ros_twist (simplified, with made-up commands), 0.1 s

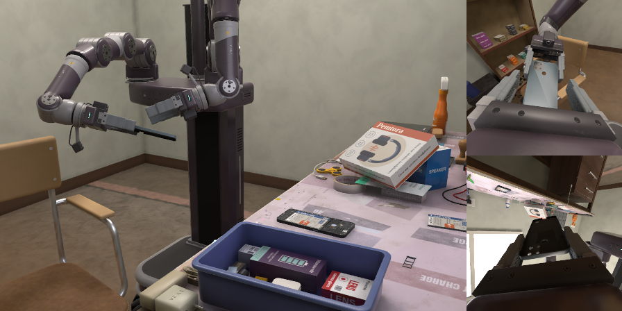R 474 158 163, -53 81 -26, -73 -59 -35, 76. L 430 196 193, 68 -67 -30, -73 -58 -36, 94. Camera 1339 1031 423, -81 -51 -28, -53 85 -1

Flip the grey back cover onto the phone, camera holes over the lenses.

right_twist: {linear: {x: 0.003, y: 0.002, z: -0.002}, angular: {x: 0.00, y: 0.00, z: 0.00}}
right_gripper: {position: 0.072}
left_twist: {linear: {x: 0.024, y: -0.006, z: -0.042}, angular: {x: 0.03, y: 0.03, z: 0.02}}
left_gripper: {position: 0.094}
